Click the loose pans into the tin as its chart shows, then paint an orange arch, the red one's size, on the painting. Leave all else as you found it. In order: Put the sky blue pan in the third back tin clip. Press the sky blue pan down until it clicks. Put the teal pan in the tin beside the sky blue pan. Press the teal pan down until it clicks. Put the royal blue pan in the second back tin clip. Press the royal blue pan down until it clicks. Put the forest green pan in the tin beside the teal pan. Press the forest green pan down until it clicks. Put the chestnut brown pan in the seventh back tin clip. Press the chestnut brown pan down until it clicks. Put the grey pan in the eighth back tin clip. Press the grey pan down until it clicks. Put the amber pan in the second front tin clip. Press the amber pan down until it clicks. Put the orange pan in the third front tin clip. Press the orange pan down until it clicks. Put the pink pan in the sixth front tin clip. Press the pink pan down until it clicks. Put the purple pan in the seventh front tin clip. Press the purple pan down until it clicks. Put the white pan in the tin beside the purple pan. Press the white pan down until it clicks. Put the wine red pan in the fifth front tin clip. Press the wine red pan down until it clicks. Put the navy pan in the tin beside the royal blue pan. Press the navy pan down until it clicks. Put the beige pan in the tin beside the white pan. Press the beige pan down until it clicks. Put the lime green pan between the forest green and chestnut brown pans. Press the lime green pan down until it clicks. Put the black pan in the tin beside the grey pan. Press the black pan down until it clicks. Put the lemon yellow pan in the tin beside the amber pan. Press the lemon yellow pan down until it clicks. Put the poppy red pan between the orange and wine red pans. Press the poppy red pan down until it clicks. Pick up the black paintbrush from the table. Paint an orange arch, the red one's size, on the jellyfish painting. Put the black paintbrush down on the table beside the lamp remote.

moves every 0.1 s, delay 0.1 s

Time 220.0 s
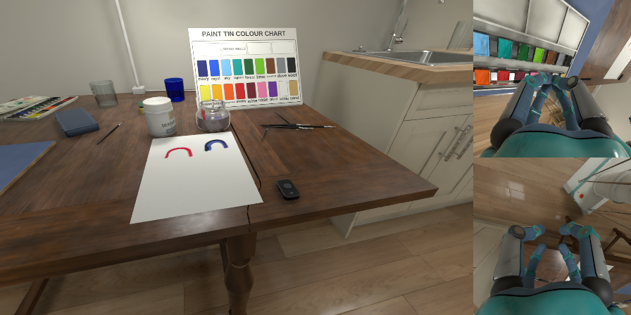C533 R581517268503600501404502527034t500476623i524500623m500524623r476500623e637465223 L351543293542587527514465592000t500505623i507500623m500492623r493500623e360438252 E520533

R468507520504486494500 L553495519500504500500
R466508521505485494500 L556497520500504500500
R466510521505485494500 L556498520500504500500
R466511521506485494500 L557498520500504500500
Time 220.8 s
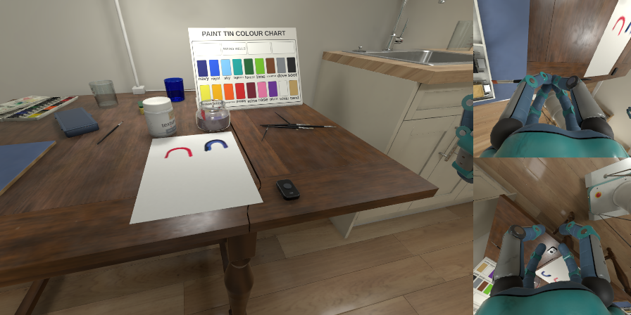C533 R553527287516596522403519485034t500476623i524500623m500524623r476500623e614473257 L399542310544587521525466591000t500505623i507500623m500492623r493500623e363436260 E520533

R474510516506488497500 L545498516501503500500
R475509515506489497500 L544497516500503499500
R475509515506489497500 L544498515500503499500
R474510515506488498500 L544499515500503500500
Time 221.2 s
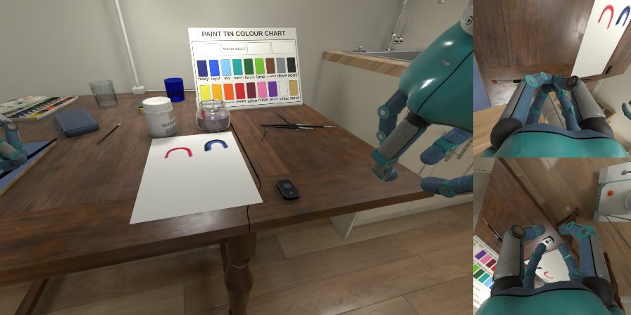C533 R542531294516593533408526471034t500476623i524500623m500524623r476500623e604476264 L418542317545587518530466589000t500505623i507500623m500492623r493500623e363442269 E520533

R472512517506487498500 L548498517500503500500e484563511
R469513519507486498500 L553497521501503500500e490578518
R467514521508486498500 L557497523501504500500
R468515521508485498500 L558498522501504501500
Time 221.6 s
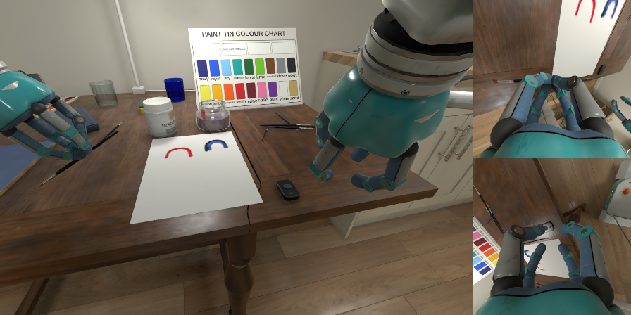C533 R529538303511589544416532456034t500476623i524500623m500524623r476500623e594479269 L440542325546587516534466588000t500505623i507500623m500492623r493500623e360473277 E520533

R468516520508485498500 L558498520501504501500
R467515520509485499500 L557498519500504501500
R467515521509485500500 L557499519500504501500
R468516521508485501500 L557501519501504500500
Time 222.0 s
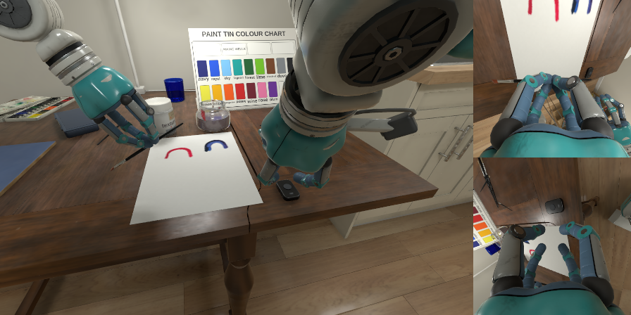C533 R514545312501583556429540443034t500476623i524500623m500524623r476500623e583483272 L465542335545588513539467586000t500505623i507500623m500492623r493500623e377494295 E520533

R468516520508485501500 L555508518501504500500
R469516519508486501500 L551516517500504500500
R475512516507488501500 L539517513
R482508511505492501500 L526514508501501500500
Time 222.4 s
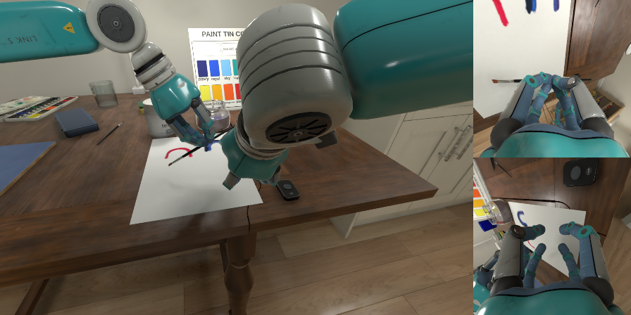C533 R502551320489577563440545434034t500476623i524500623m500524623r476500623e576487273 L484548342546588511544467584000t500505623i507500623m500492623r493500623e393502304 E520533

R490504505503496501500 L513508503501501500500
R496501501 L504502500
hold
hold
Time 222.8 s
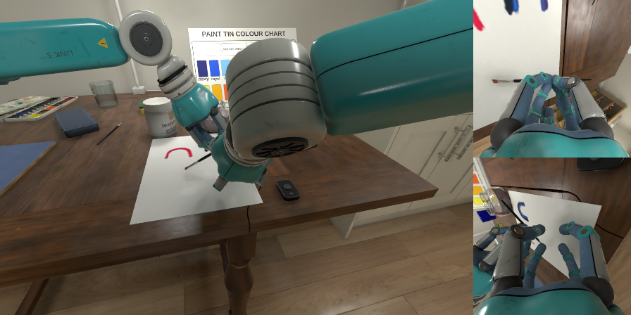C533 R498553323485574565443547433034t500476623i524500623m500524623r476500623e573490273 L489551343546588511545467583000t500505623i507500623m500492623r493500623e400505306 E520533

hold
hold
hold
hold
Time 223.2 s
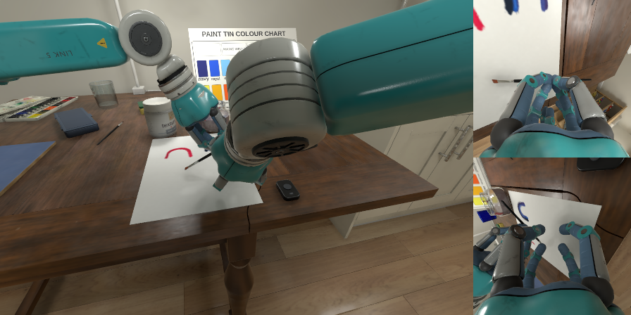C533 R499553323485574565443547433034t500476623i524500623m500524623r476500623e573490273 L489551343546588511544467583000t500505623i507500623m500492623r493500623e400505306 E520533

hold
R503511496t500494500i506500500m500506500r494500500
R505522494
R503520495
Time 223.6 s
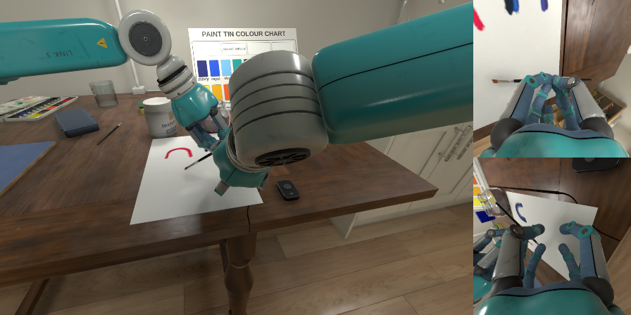C533 R500558322485574565443547433042t500472623i527500623m500527623r473500623e574493272 L489551343546588511544467583000t500505623i507500623m500492623r493500623e400505306 E520533

R501513498
R500510499
R500508499
R499504499
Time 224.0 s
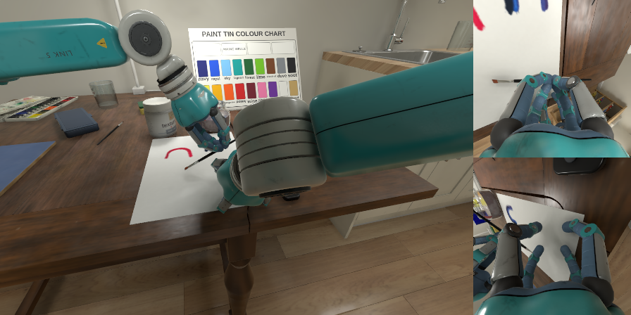C533 R500563321485574565443547433046t500471623i529500623m500529623r471500623e573496271 L489551343546588511544467583000t500505623i507500623m500492623r493500623e400505306 E520533

hold
hold
L496504500
L492509500
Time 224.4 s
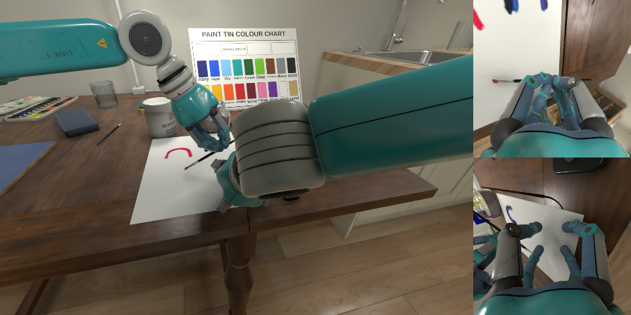C533 R500563321485574565443547433045t500471623i529500623m500529623r470500623e573496271 L489552343546588511544466583000t500505623i507500623m500492623r493500623e400505306 E520533

Ri501500501 L494510500
Rm500501501 L498507500
R500503499i502500501 L500504500
Rm500502501 L500503500
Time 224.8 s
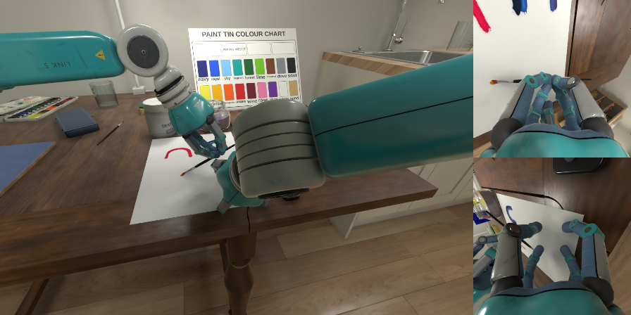C533 R500563321485574565443547433045t500471623i529500623m500529623r470500623e573496271 L487555344546588511544466583000t500505623i507500623m500492623r493500623e399507305 E520533

L499503500
hold
hold
hold
